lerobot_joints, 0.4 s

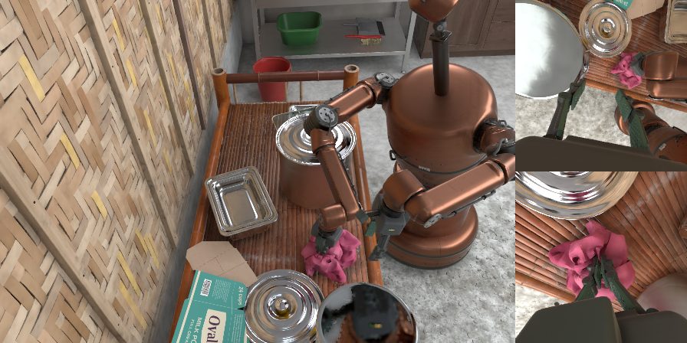R joints 121 28 -104 75 107 -77 54, 761 -22 85, -6 -19 -98, 22 -96 17, 3. L joints 144 57 -124 50 -39 89 -30, 814 219 421, 5 -18 -98, -67 -73 10, 70. Torso joints 70. Camera 1479 614 1468, -42 -57 -70, -75 65 -8
{"right_j1.pos": 120.5, "right_j2.pos": 28.3, "right_j3.pos": -104.1, "right_j4.pos": 74.6, "right_j5.pos": 106.8, "right_j6.pos": -77.3, "right_j7.pos": 54.2, "right_grip.pos": 2, "left_j1.pos": 143.7, "left_j2.pos": 57.0, "left_j3.pos": -124.1, "left_j4.pos": 49.7, "left_j5.pos": -38.7, "left_j6.pos": 88.6, "left_j7.pos": -29.9, "left_grip.pos": 51, "t1.pos": 69.9}

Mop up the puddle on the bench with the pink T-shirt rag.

{"right_j1.pos": 115.1, "right_j2.pos": 24.2, "right_j3.pos": -104.1, "right_j4.pos": 64.3, "right_j5.pos": 104.1, "right_j6.pos": -76.2, "right_j7.pos": 48.9, "right_grip.pos": 0, "left_j1.pos": 143.7, "left_j2.pos": 57.1, "left_j3.pos": -124.1, "left_j4.pos": 49.7, "left_j5.pos": -38.7, "left_j6.pos": 88.6, "left_j7.pos": -29.9, "left_grip.pos": 51, "t1.pos": 69.9}
